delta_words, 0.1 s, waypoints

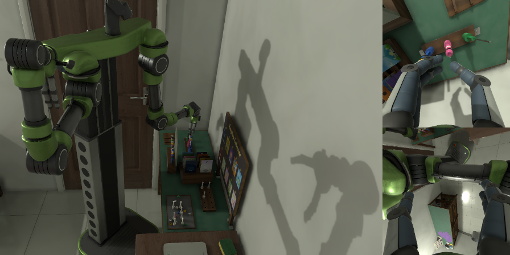R -393 497 908, 1 90 43, 8 42 -90, 126, tips 0 -75 146, 12 74 147, -12 74 147. L 131 1280 1836, -3 100 0, 33 1 94, 13, tips 0 16 146, 12 -14 147, -12 -14 147. Base. Camera 2165, 5 56 82, 100 -9 0

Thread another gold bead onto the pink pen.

R right 0 tipaway 0 L right 17 up 51 near 119 tipnear 12 ccw 18 tipright 3 close 1t500500500i500500500m500499500 B500500500
